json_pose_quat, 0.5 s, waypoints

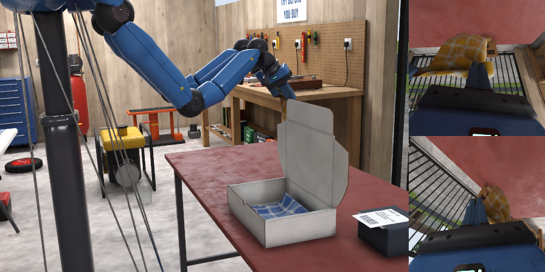R 698 -95 300, 58 -1 -81, -65 59 -47, 3. L 701 53 301, 58 -1 -81, 18 98 12, 3. Base. Camera -19 -1519 527, 25 94 -22, 96 -27 -5
{"right": {"position": [0.698, -0.095, 0.300], "rotation": [0.270, -0.428, 0.851, -0.142], "gripper": 0.003}, "left": {"position": [0.701, 0.053, 0.301], "rotation": [0.304, 0.103, 0.947, 0.029], "gripper": 0.003}, "base": [0.000, 0.000, 0.000]}

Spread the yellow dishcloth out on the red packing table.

{"right": {"position": [0.700, -0.094, 0.299], "rotation": [0.274, -0.428, 0.849, -0.142], "gripper": 0.005}, "left": {"position": [0.705, 0.052, 0.298], "rotation": [0.305, 0.103, 0.946, 0.029], "gripper": 0.004}, "base": [0.000, -0.001, 0.000]}
